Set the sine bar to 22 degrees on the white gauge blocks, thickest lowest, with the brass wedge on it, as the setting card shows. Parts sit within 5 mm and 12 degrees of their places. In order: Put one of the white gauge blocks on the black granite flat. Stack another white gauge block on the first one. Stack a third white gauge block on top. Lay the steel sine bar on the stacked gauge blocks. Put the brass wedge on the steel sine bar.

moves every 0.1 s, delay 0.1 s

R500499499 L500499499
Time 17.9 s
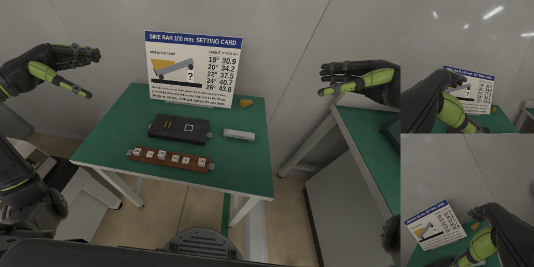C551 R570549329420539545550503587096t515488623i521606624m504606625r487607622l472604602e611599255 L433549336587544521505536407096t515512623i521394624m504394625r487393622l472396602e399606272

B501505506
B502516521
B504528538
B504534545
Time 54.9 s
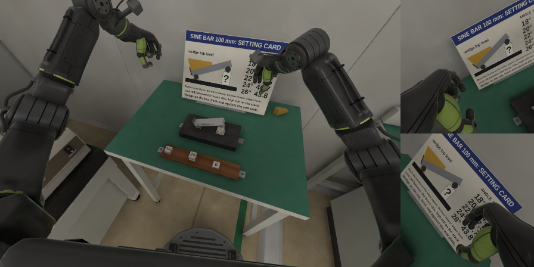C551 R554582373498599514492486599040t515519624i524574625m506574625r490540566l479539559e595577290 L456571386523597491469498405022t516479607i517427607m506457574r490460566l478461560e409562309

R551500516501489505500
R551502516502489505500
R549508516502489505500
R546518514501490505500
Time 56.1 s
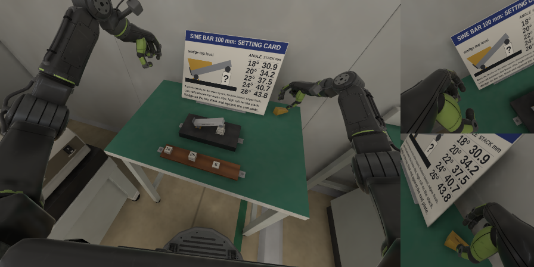C551 R593614387480597514466480592040t515519624i524574625m506574625r490540566l479539559e599581286 L456571386523597491469498405022t516479607i517427607m506457574r490460566l478461560e409562309

hold
hold
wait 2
R498498499
hold
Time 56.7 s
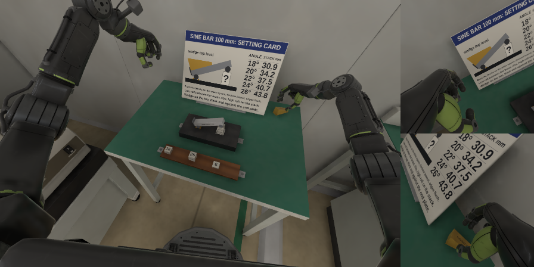C551 R593616387480597514466480592040t515519624i524574625m506574625r490540566l479539559e598582286 L456571386523597491469498405022t516479607i517427607m506457574r490460566l478461560e409562309

hold
hold
R500506500500499500500
R501514501
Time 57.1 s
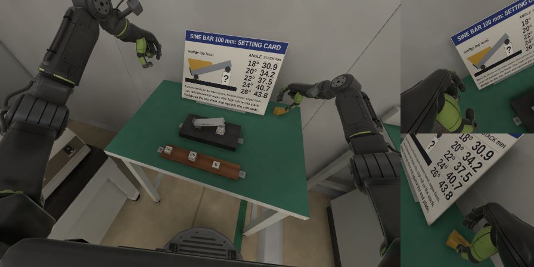C551 R592616387480597514466480592040t515519624i524574625m506574625r490540566l479539559e598582286 L456571386523597491469498405022t516479607i517427607m506457574r490460566l478461560e409562309

R500517501
R500516500499500500500t500505500i500495500m500495500
R500513499
R500508499i500495500m500495500
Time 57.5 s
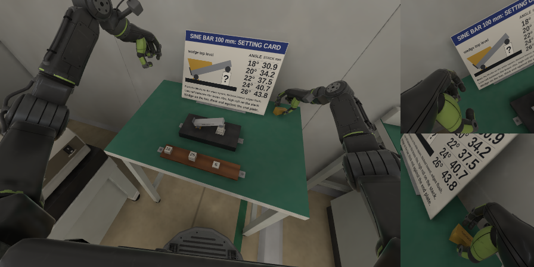C551 R593623388480597512465481592035t515522624i524571625m506572625r490540566l479539559e596582287 L456571386523597491469498405022t516479607i517427607m506457574r490460566l478461560e409562309

R499505498t500504500i500495500m500495500
Ri500495500m500495500
Rt500504500i500495500m500495500
R500499499t500504500i500499500m500495500
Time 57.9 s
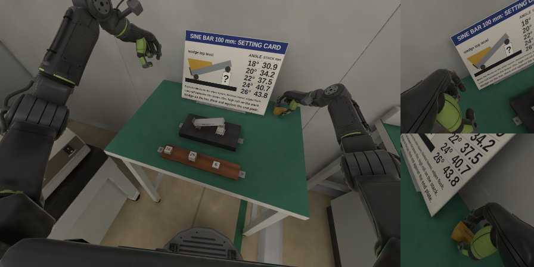C551 R593626388480597513466481592025t515526624i524566626m506566625r490540566l479539559e595583288 L456571386523597491468498405022t516479607i517427607m506457574r490460566l478461560e409562309

Rt500504500i500501500m500495500
Rt501506499i499496499m500497499
Rt502517495i499489497m500492496r500500497l500500498
Rt503528489i498485495m500487493
Rt503529488i498485495m499485493r500500497l501500497
Rt503530488i498483495m499484493r500500497
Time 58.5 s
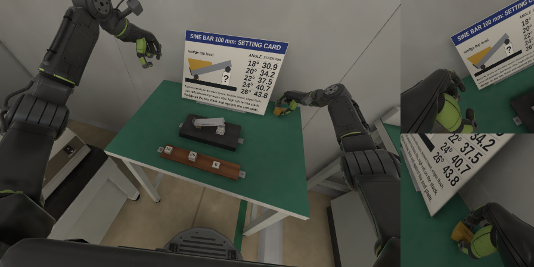C551 R593626388480597512466481592019t515530624i524563625m507563625r490540563l479540557e595583288 L456571386523597491469498405022t516479607i517427607m506457574r490460566l478461560e409562309

R499497498l501501498
R499489498r500500497l500500498
R499480499i497484494l500500498
R499465499m499485493r500501497l500500498
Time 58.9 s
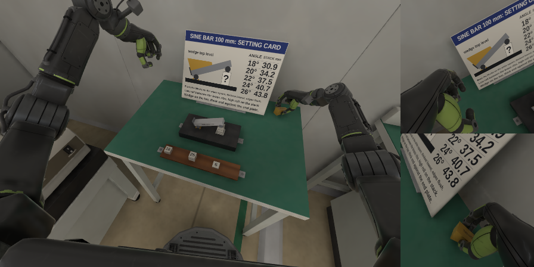C551 R593624388480597512466481592019t515529624i525562626m506562625r490540560l479540555e595583287 L456571386523597491469498405022t516479607i517427607m506457574r490460566l478461560e409562308

R498455498
R495447497501501499500r500501498l500501498
R491445496500502499500e510483500
R485446494500503498500r500501498
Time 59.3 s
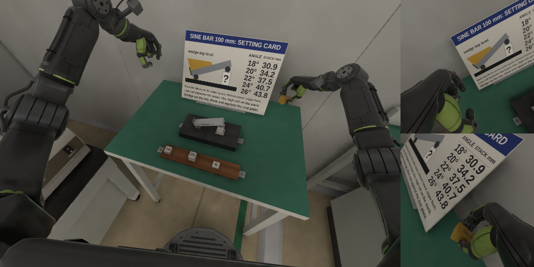C551 R591605387481597513466481592019t515529624i525562626m506562625r490541558l479541552e599579287 L456571386523597491469498405022t516479607i517427607m506457574r490460566l478461560e409562308

R477449493500504498500
R467458490500506497500l500501499
R459468488500508495500
R451480486500509494500
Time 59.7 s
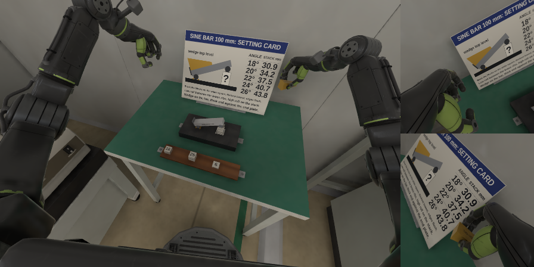C551 R580586384486598514473482595019t515529624i525562626m506562625r490542556l478542551e602574286 L456571386523597491468498405022t516479607i517427607m506457574r490460566l478461560e409562308

R447490484500510494500
R446497484500511495500
R446498484500511495500
R446497484500510494500
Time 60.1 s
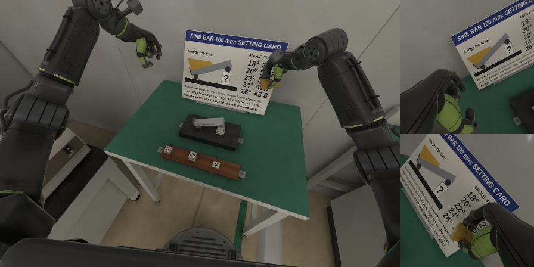C551 R558583378497599516486484598019t515529624i525562626m506562625r490542556l478542551e599576288 L456571386523597491468498405022t516479607i517427607m506457574r490460566l478461560e409562309

R446497484500510494500
R446498484500510494500
R446498485500511494500
R446497485500511494500e456489521
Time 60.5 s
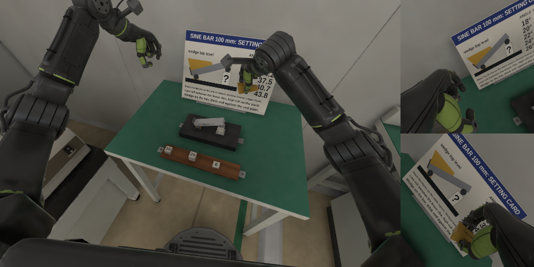C551 R536583371508598516500484599019t515529624i525562626m506562625r490542556l478542551e586577296 L456571386523597491469498405022t516479607i517427607m506457574r490460566l478461560e409562308

R447498484500510494500e459479520
R447500484500510494500e460471518
R449505484500510494500t505531487r499501500e459469515
R454515486500510494500e459475510
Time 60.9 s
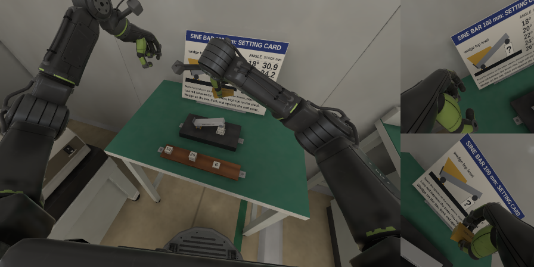C551 R513584365520597514514483598019t515529624i525562626m506562625r490542556l478542551e568569304 L456571386523597491469498405022t516479607i517427607m506457574r490460566l478461560e409562308

R460526488500508495500e458486506
R472534491500506497500e471493502
R484538494500503499500e483494501
R495533497e494498500
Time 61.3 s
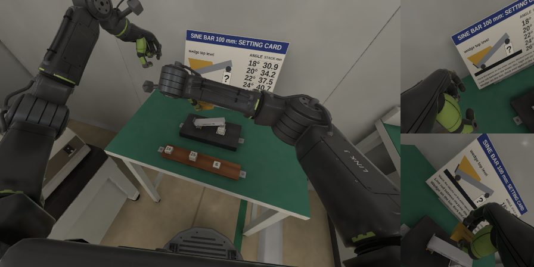C551 R498596361528595511524482595019t516529624i525562626m506562625r490543556l478542551e553562307 L456571386523597491469498405022t516479607i517427607m506457574r490460566l478461560e410562309

R500524498e496504500
R501512498e498503500
R501502499500500500500e498502500
R501497499e498500500
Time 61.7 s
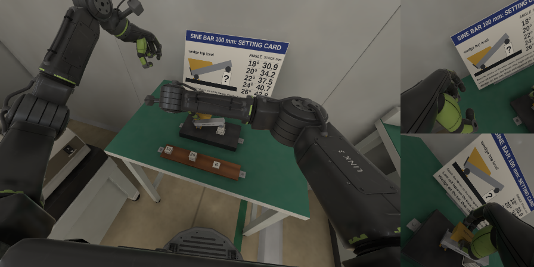C551 R497606360528596511524482595019t516529624i525562626m506562625r490543556l478542551e551562307 L456571386523597491468498405022t516479607i517427607m506457574r490460566l478461560e410562308

hold
hold
hold
R502498499
hold
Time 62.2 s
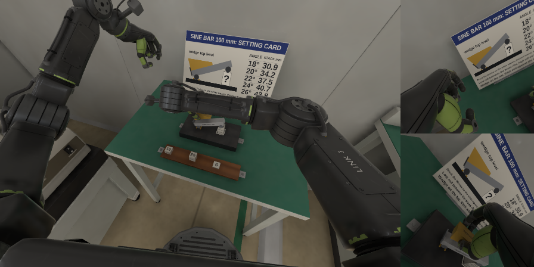C551 R497606360528595511524482595019t516529624i525562626m506562625r490543556l478542551e551562307 L456571386523597491469498405022t516479607i517427607m506457574r490460566l478461560e410562308

hold
hold
R501501498499501501500
R500503498498501501500
R500503498498501501500
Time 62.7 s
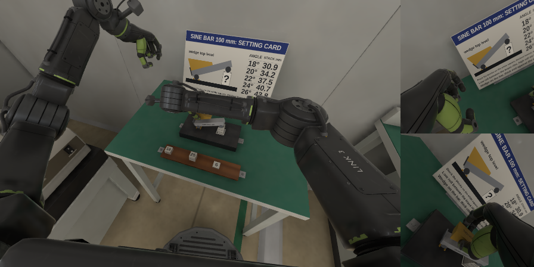C551 R497606360527596510525483595019t516529624i525562626m506562625r490543556l478542551e551563307 L456571386523597491469498405022t516479607i517427607m506457574r490460566l478461560e410562308

R499502498499501502500
R500503498499501502500
R500503498499501501500
R500502498
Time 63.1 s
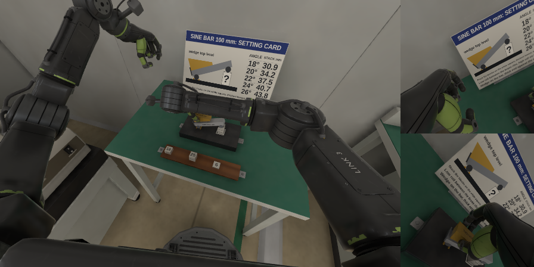C551 R497609360525596507527486595019t516529624i525562626m506562625r490543556l478542551e551564306 L456571386523597491469498405022t516479607i517427607m506457574r490460566l478461560e410562308

R500502498t503524492i497488496m500489495
R500502499t501508498i499496499m500496499
Rt500499500i500501500m500501500
Rt500497500i501503500m499503500
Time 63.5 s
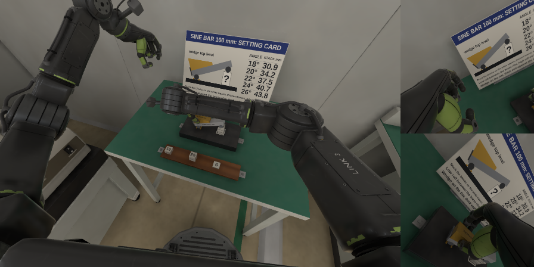C551 R496611360525597507527486595020t516528624i524562626m507562625r490543556l478542551e550565306 L456571386523597491469498405022t516479607i517427607m506457574r490460566l478461560e410562309

Rt500496500i500505500m500505500
Rt500491499i500512499m500511499r500499502l500498504
Rt500493500i499509500m500509500r500498506l500499503
Rt500496500r500499504l501498505
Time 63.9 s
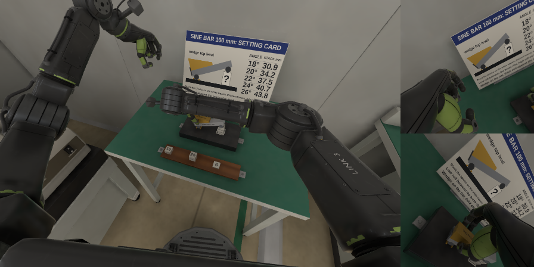C551 R496611360525597507527486595031t516523624i524569626m506569625r490542557l478541552e550565306 L456571386523597491469498405022t516479607i517427607m506457574r490460566l478461560e410562309

R501497499t499500500m500501500l501500503
R501488499r500500502l500500503
R504477499t500501500i500499500l500500502e504481503
R515471498r500500502e514474504
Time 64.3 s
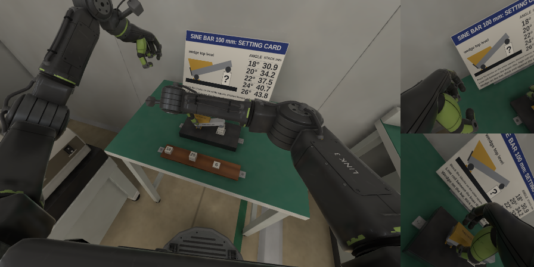C551 R496609360525597507527486595040t515519624i524574626m506574625r490541561l478540557e550564306 L456571386523597491469498405022t516479607i517427607m506457574r490460566l478461560e410562309

R527469497r500500502l501500501e527477502
R538475495r500500502l501500501
R545481495r500500502
R549486495l500499501
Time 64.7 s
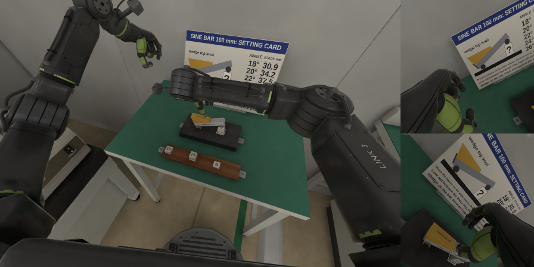C551 R506597359525597507527486595039t515520624i524574626m506574625r490541564l479540558e561555307 L456571386523597491468498405022t516479607i517427607m506457574r490460566l478461560e410562309

R550489495499501500500r500499501
R549490494e544493487
R548490494
R546490495
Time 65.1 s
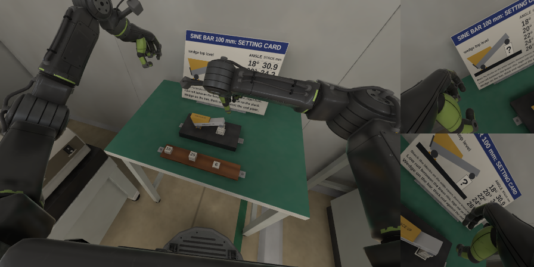C551 R527592357525597506528487595039t515520624i524574626m506574625r490540566l478539559e580553303 L456571386523597491469498405022t516479607i517427607m506457574r490460566l478461560e409561309

R541491496
R532494496
R523495497500500500500
R512497498
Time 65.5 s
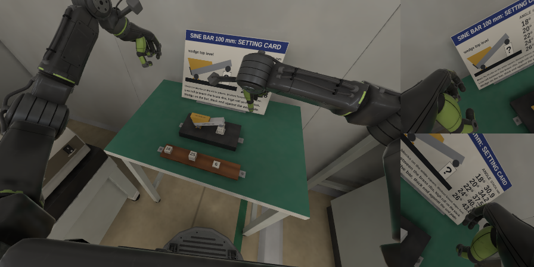C551 R544588356525597506528487595039t515520624i524574626m506574625r490540566l478539559e595551296 L456570386523597491469498405022t516479607i517427607m506457574r490460566l478461560e409561309

R504498499
hold
hold
hold
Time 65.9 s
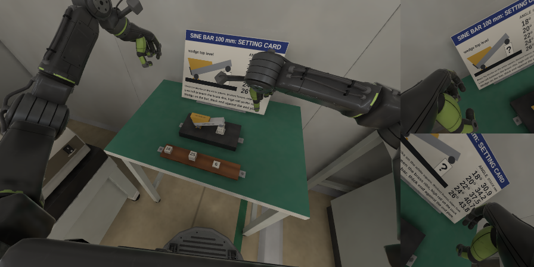C551 R547588356525597506528487595039t515520624i524574626m506574625r490540566l478539559e598551295 L456571386523597491469498405022t516479607i517427607m506457574r490460566l478461560e409561309

hold
R500499499
hold
hold
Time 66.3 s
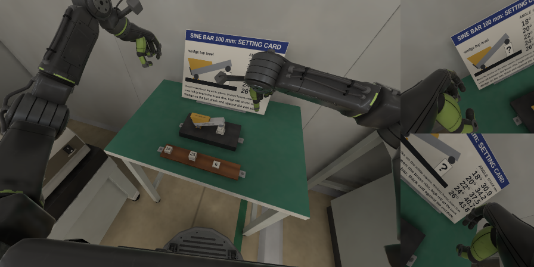C551 R547588356525597506528487595039t515520624i524574626m506574625r490540566l478539559e597551295 L456571386523597491469498405022t516479607i517427607m506457574r490460566l478461560e409561309

hold
hold
hold
hold
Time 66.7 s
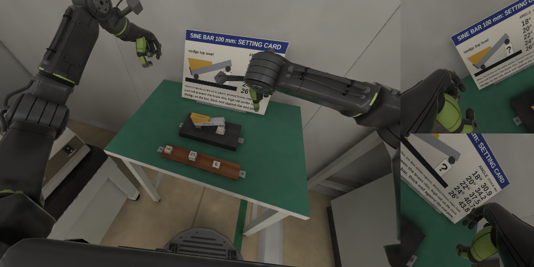C551 R547588356525597506528487595039t515520624i524574626m506574625r490540566l478539559e597551295 L456571386523597491469498405022t516479607i517427607m506457574r490460566l478461560e409561309

done
